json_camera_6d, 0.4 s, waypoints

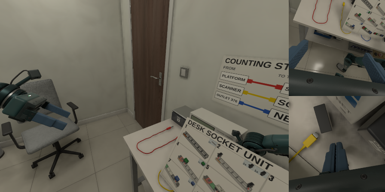R 395 321 551, 1 73 68, 100 -1 0, 1. L -263 75 375, 72 51 47, 48 13 -87, 110. Base. Camera 564, 0 -91 -41
{"right": {"position": [0.395, 0.321, 0.551], "rotation": [-0.004, -0.683, 0.730, 1.000, -0.008, -0.002], "gripper": 0.001}, "left": {"position": [-0.263, 0.075, 0.375], "rotation": [0.505, -0.849, 0.153, 0.478, 0.127, -0.869], "gripper": 0.110}, "base": [0.000, 0.000, 0.000]}

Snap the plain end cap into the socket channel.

{"right": {"position": [0.394, 0.311, 0.552], "rotation": [-0.004, -0.687, 0.727, 1.000, -0.008, -0.002], "gripper": 0.032}, "left": {"position": [-0.263, 0.075, 0.375], "rotation": [0.505, -0.849, 0.153, 0.478, 0.127, -0.869], "gripper": 0.110}, "base": [0.000, 0.000, 0.000]}
